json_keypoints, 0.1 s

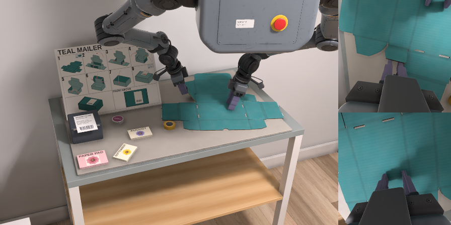R 387 -45 27, 0 29 -96, 100 -1 0, 40. L 461 158 61, 20 -34 -92, -98 -5 -19, 16. Base. Camera -1185 290 1016, 84 -3 -55, -4 -100 0
{"right": {"points": [386.8, -79.6, 142.0, 356.8, -44.7, 27.2, 416.9, -45.3, 27.0]}, "left": {"points": [437.4, 198.8, 171.5, 443.5, 157.1, 57.7, 478.5, 158.8, 64.6]}, "base": [0.0, 0.0, 0.000]}

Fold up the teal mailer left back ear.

{"right": {"points": [386.3, -80.9, 131.9, 356.0, -45.6, 17.2, 416.5, -46.2, 17.0]}, "left": {"points": [446.0, 164.5, 183.1, 444.8, 133.0, 65.9, 480.0, 133.5, 70.8]}, "base": [-0.1, 0.2, 0.000]}
